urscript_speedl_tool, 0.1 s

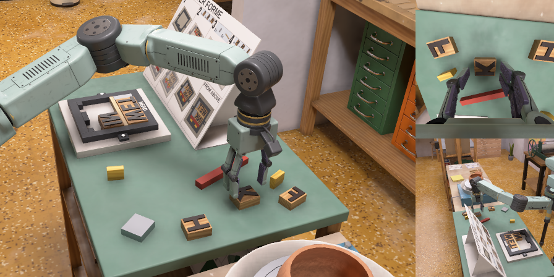R 109 658 842, 0 100 0, -89 0 -46, 62. Base. Camera 713, 2 55 83, 100 -4 0

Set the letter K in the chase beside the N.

speedl(in_tool([0.001, 0.002, 0.066, 0.00, 0.00, 0.00]), a=5)
rq_move(123)
set_base([0.000, 0.000, 0.00])
